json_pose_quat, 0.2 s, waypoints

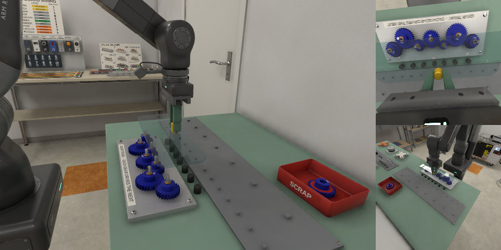R 484 4 101, 1 0 -100, 1 100 0, 21. Base. Camera 310 -550 323, 33 87 -35, 94 -34 3
{"arm": {"position": [0.484, 0.004, 0.101], "rotation": [0.003, 0.006, 1.000, -0.002], "gripper": 0.021}, "base": [0.000, 0.000, 0.000]}

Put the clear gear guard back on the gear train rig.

{"arm": {"position": [0.437, -0.002, 0.091], "rotation": [0.003, 0.005, 1.000, -0.002], "gripper": 0.000}, "base": [0.000, -0.001, 0.000]}
